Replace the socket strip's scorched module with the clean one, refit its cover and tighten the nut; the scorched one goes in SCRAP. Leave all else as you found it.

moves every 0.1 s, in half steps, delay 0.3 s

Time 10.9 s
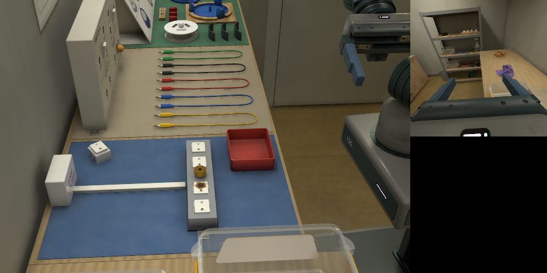C537 R571591407504525403400499496110e641554507

hold
B505500497
B519500491
B534499483
B543499477
B542499478
B532500485
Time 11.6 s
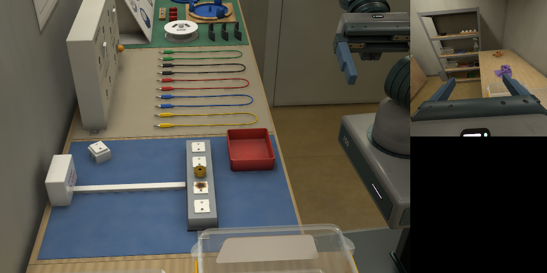C537 R566591407502525403400498497110e638554507

B515500493
hold
hold
hold
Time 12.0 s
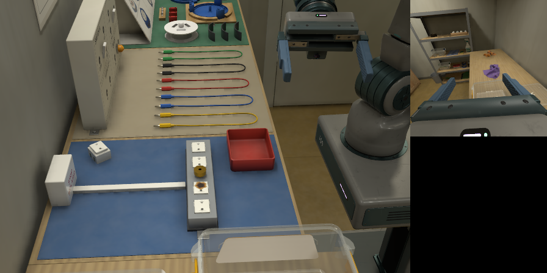C537 R543591409497525403400499503110e620554504

hold
hold
hold
hold
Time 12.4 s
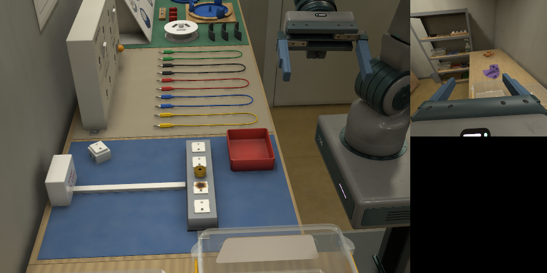C537 R544591409497525403400499503110e621554505

E498501
E481507
E452519
E421531
E402538
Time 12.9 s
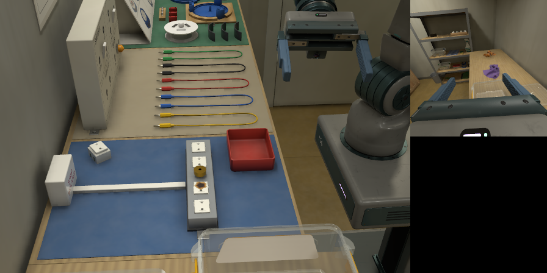C537 R545591409497525403400499503110e621554505

E404537
E427528
hold
hold
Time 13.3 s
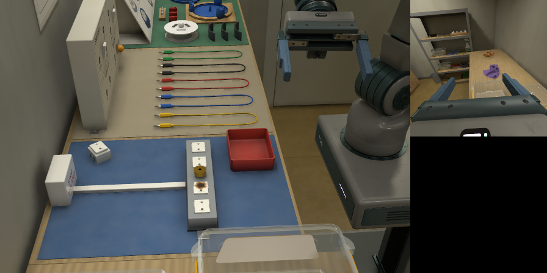C537 R545591409497525403400499503110e621554505

hold
hold
hold
hold
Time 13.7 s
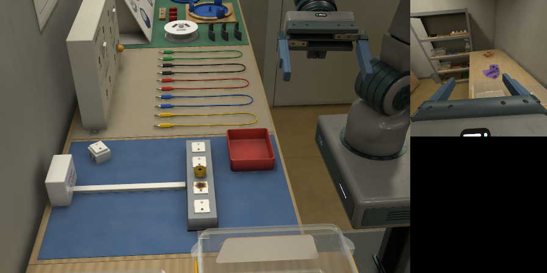C537 R545591409497525403400499503110e621554505

hold
R494502504500502490500
R486506510500506478500
R474516519509508472500
R465528525519508472500
R453546533531510475500
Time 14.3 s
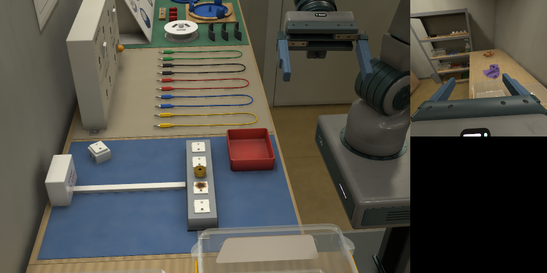C537 R544591410497526403400504504110e620554504

R445560541541512475460
R439576549549514475460
R435590553557516475460
R431602556563518477474
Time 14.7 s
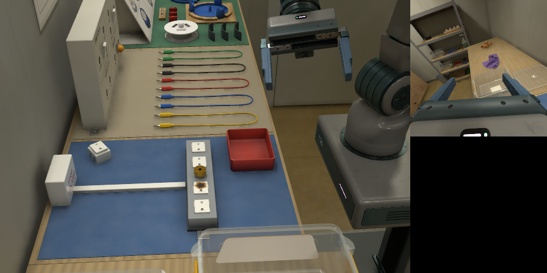C537 R535599416497542409403522513107e614552501

R429608560566520479500
R429614562566522482500
R431616562564524485500
R435612559562524489500
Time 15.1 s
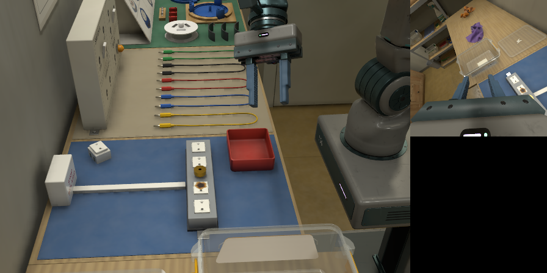C537 R521618427498575434411528535044e599552495

R441606553556526491500
R447594547548526493500
R457580539540526497500
R469560527526526499500
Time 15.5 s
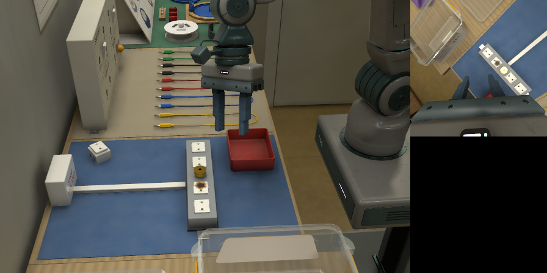C537 R508639438499595469420518558044e584554489

R480542518514526500500
R490522510508518500500
R498510502502508500500
hold
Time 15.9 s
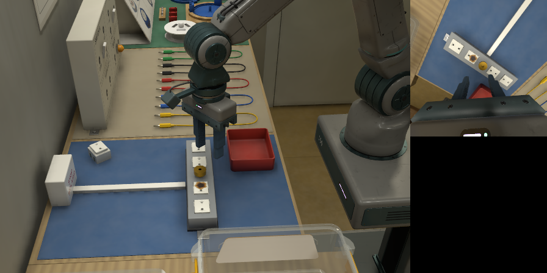C537 R499656446500600497434502575044e569559481

R500500502500502500500
hold
hold
R498508498
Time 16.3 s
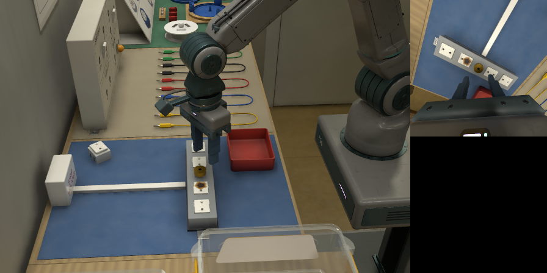C537 R497660447500600500441500581044e567561480

R496516496
R490530494
R486538494
R488536494
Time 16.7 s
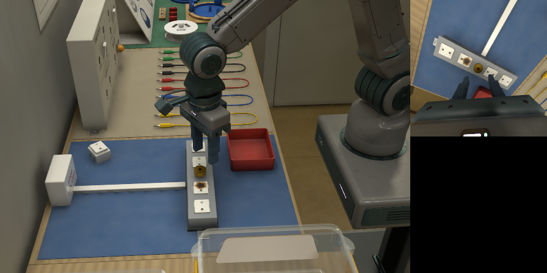C537 R497660447500600500441500581044e567561480

R490526494
R496516496
R496508498
hold
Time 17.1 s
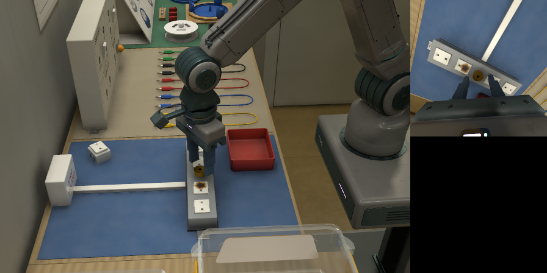C537 R495667446500600500441500581044e562563477

hold
R500500500500500500460
R500500500500500500460
R500500500500500500460
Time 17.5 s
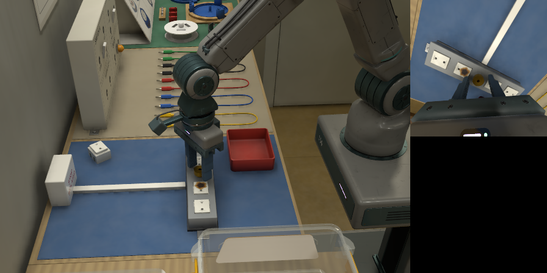C537 R494669445500600500441500581044e561564476

R500500502500500500490
R500500502500492500490
R500500502500454500490
R500500502498412500500
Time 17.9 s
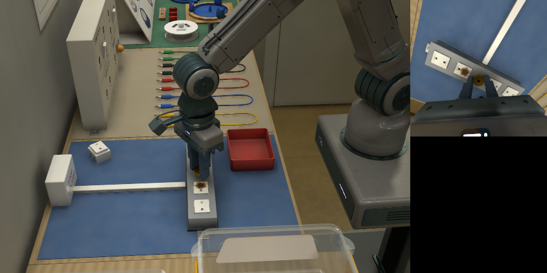C537 R494669445500600500441500581026e561564476

R500500502498390500500
R500500502498386498500
R500500502498386498500
R498500502498386498500
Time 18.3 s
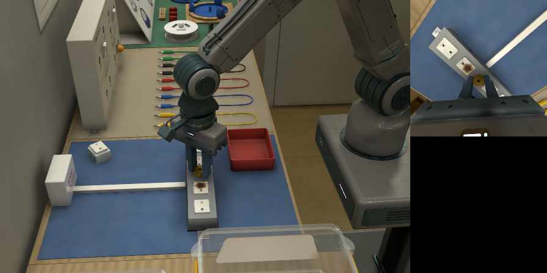C537 R494669445500600500408500540026e560564479

R498500502498386498500
R498500502500386498500e483504528
R498500502500386498500
R498500502500386498500
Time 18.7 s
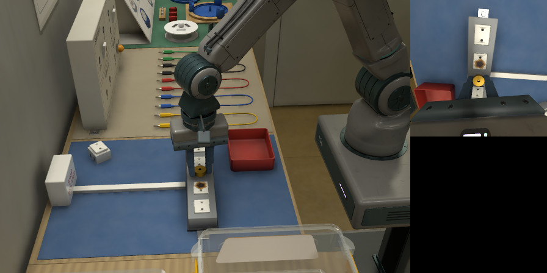C537 R494669445499600500405499469026e558564482

R496500502500388498500
R496500502500388498500
R496500502500386498500
R496500500500386500500
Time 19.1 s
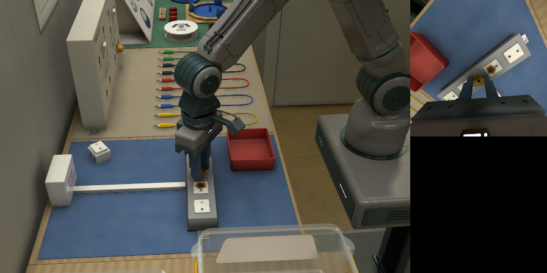C537 R494669445499600500459500409026e556565487

R496500500498386500500
R496500500498386500500e481512534
R496500500498386500500
R496500500498386500500
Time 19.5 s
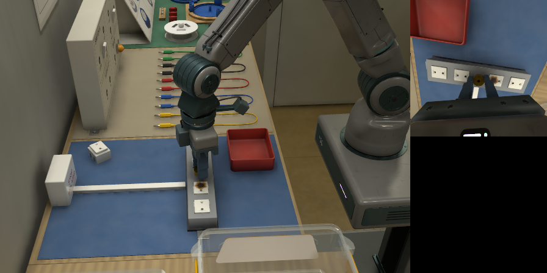C537 R494669446500600500539500408026e553566492

R496500498496386498500
R496500498496386498500
R496498498498386498500e475522539
R498498498498386500500
